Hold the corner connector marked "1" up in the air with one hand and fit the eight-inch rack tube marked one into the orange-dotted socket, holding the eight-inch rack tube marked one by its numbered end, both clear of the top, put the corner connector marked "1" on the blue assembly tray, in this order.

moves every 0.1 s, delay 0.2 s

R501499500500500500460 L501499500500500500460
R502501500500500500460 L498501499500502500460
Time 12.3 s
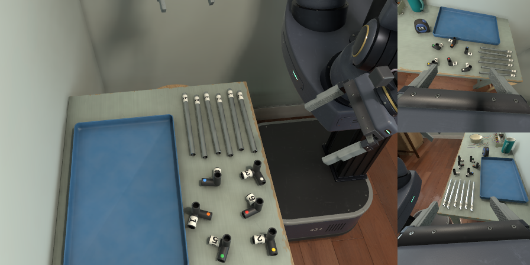C554 R490648451524554419405495469110e535572524 L552652360426567495487494599110e610558417

R503504499501501500460 L494503497499506500460
R504507498502501500500 L488506495499510499500
R504507497502501500500 L484508493498513499460
R505509497502501501500 L480510491498516499460
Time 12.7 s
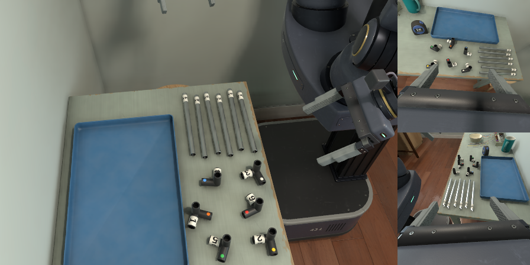C554 R491649450523555420405496469110e535572524 L549653358426568500495495600092e610557410

R506511496502502501500 L479511490498518499460
R507512496503502500500 L478511490497518498471
R507513495503502500460 L478511490497518498500
R508515495503502500460 L479510491497518499500
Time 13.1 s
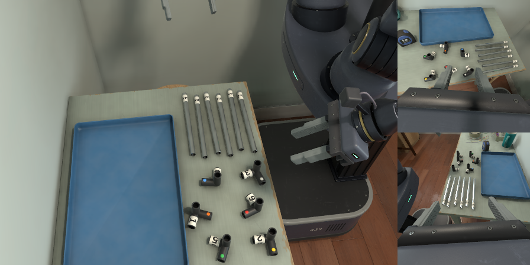C554 R493654448521558421404496472089e535572523 L540658354430570516521498598034e605558390

R508517494504502500460 L479511490498518499500
R509518494504503500460 L479511490498518499500
R509519494504503501474 L479511490497518499500
R509518495504503501500 L480510490497518498500
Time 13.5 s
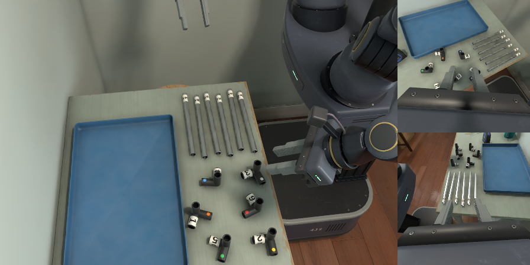C554 R496662446518562424403498475031e534572521 L530663350439572532547500588034e596563374

R509518495504502500500 L480510490498518498500
R509519494504502500500 L479511490498518499500
R509519494504503501500 L479511489497518499500
R509518494504503500500 L480510489497518499500
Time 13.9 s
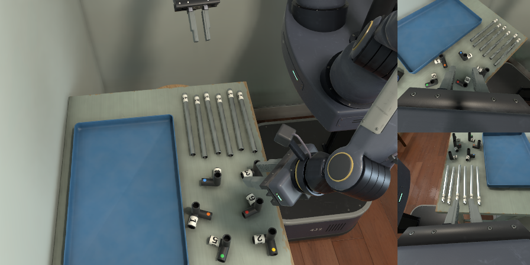C554 R499670443515567427402499478020e532573518 L521668345451575545569501572034e587570361

R509517495504503500500 L480510490497518498500
R508517495504503501500 L479511490497518498500
R508516496503502501500 L480511489497518499500
R507514496503502500500 L480511488498518499500
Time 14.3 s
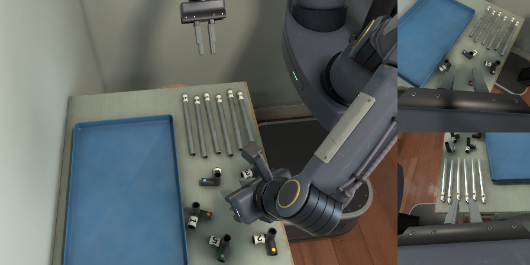C554 R503678440512571431402499483020e530574515 L512673340467578553586502551034e575579352

R506512497503502500500 L480511489498518498500
R506511497503502500500 L481510489497518499500
R505509498 L482509490497517499500
R505507498501501500500 L485508491498514499500
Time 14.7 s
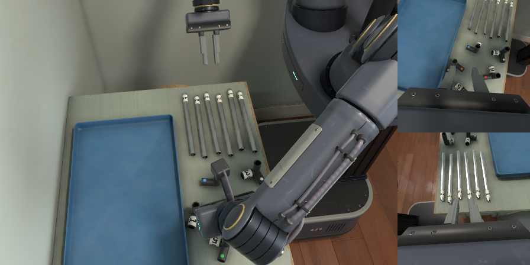C554 R505684438510574434401500485020e528576512 L503678334484580558597501525034e563592346

R504506499502501500500 L488506493499510499500
R503504499 L493503496499507500500
hold
L500499501
